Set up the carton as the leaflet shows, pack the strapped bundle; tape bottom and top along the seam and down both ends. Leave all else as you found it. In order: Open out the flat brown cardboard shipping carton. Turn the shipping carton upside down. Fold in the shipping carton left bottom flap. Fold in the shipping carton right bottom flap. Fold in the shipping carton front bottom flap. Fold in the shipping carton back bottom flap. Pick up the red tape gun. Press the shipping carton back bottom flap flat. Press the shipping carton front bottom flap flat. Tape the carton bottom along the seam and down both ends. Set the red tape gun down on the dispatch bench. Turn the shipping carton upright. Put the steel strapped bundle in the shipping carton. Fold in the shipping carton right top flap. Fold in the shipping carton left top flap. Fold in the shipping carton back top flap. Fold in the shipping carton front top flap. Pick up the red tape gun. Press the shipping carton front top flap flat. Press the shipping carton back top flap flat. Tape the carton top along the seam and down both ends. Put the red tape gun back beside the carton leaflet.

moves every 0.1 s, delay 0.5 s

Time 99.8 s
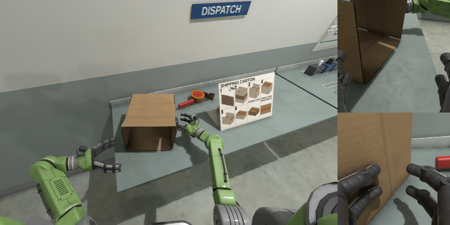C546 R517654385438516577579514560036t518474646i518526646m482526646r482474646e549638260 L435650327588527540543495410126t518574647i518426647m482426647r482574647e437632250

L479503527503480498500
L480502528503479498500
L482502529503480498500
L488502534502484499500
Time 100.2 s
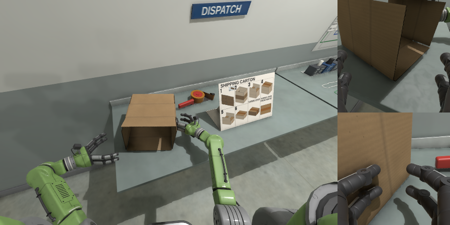C546 R517654385438516577579514560036t518474646i518526646m482526646r482474646e549638260 L426650339575521563565496424126t518574647i518426647m482426647r482574647e437636249

L494501541501489500500
L500501548501494500500
L504501553
L506501555500498500500
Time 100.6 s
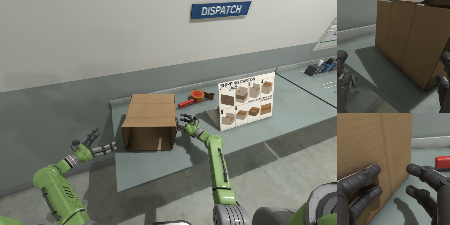C546 R517654385439516577579514560036t518474646i518526646m482526646r482474646e549638260 L417651350558517580581495442126t518574647i518426647m482426647r482574647e439638248

L507501553
L506500536
L503499515
L502499501
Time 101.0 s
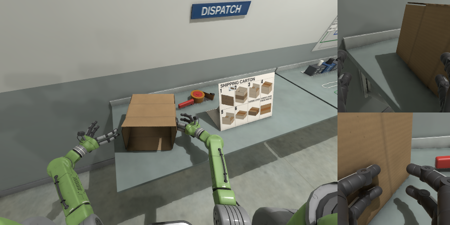C546 R517654385439516577579514560036t518474646i518526646m482526646r482474646e549638260 L413652369542513590591495458126t518574647i518426647m482426647r482574647e436639254

hold
hold
hold
hold
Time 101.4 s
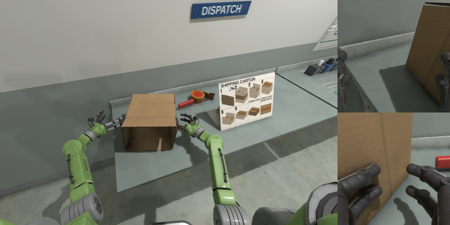C546 R517654385439516577579514560036t518474646i518526646m482526646r482474646e549638259 L415653389541513590591494459126t518574647i518426647m482426647r482574647e430635268

R501499499 L500499500
R501499498
hold
L501499499
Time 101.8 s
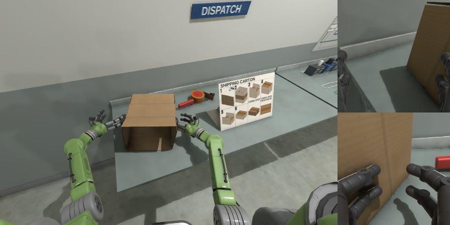C546 R517654385439516577579514560036t518474646i518526646m482526646r482474646e549638260 L415653390540513591592495460126t518574647i518426647m482426647r482574647e431635268

hold
R499499498 L502500496
R496499494500498500500 L506503487500498500500
R492499492500497500500 L510504483500497500500
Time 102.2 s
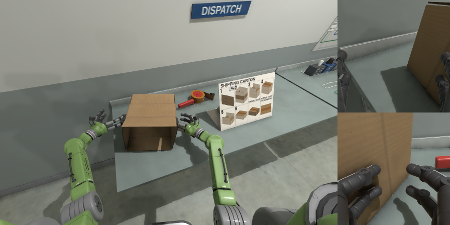C546 R517654384438516577579514560036t518474646i518526646m482526646r482474646e549638259 L415653390540513591592495460126t518574647i518426647m482426647r482574647e431635268

R490499494 L512503488
R490497498 L510497496
R494491500 L506492500
R498485500497500500500t500497501 L504486501497501500500r500506498
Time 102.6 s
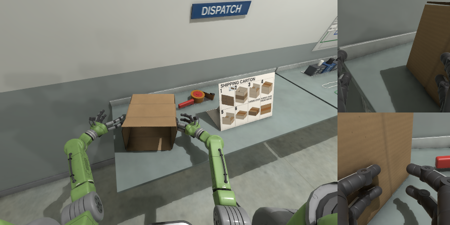C546 R517654384439516577579514560036t518474646i518526646m482526646r482474646e549638259 L416653390540513591592495460126t518574647i518426647m482426647r482574647e431636268

R499481499491500500500 L504482499490501500500t500503499r500509497
R500479498484500500500t500495502r500497501 L505480498484500500500t500504499r500510497
R501478498481500500500t500494501 L505480498481500500500t500505498r500512496
R501479499481501500500r500495501 L504481498481500499500t500506498r500513495
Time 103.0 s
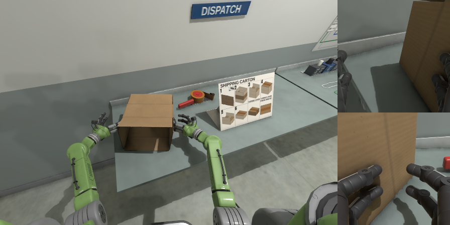C546 R513654383437516576577514562034t518476646i518526646m482526646r482475646e548638258 L419654386538514592593495463126t518573647i518426647m482426647r482569648e435638262

R500480499481501500500t500492501 L504481499481500499500r500514494
R500482499480501500500t500492502r500494501 L504483499480500500500t500506497r500515493
R500486499480501500500 L504486498479500500500t501506497r500516493
R499490498480500499500t500492502r500494501 L504491497479500500500t501507497r500516493
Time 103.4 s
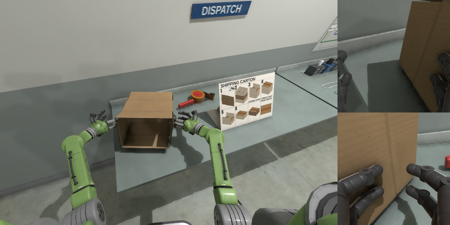C546 R513647382436525573577521560032t518478646i518526646m482526646r482477646e549634259 L420648385538525589593491463126t518571648i518426647m482426647r482567649e435634262

R499492498480500499500t500492502r500494501 L505492498480500500500r500516493
R499492498480500500500r500493501 L505492498480500499500r500516492
R499492498480501500500t500491502 L506492498479500499500r500516492
R499492498480501499500r500493502 L506493498479500500500r500517492
